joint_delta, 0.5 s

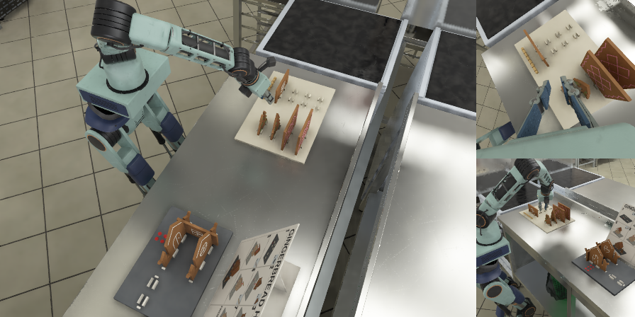R joints 49 44 66 117 -23 30 133, 500 150 133, 16 48 -86, 94 -33 -1, 28. Torso joints 384. Base. Camera 804 -742 1092, -24 52 -82, 91 42 0

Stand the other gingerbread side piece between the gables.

R335564477402466547486500 B500500500
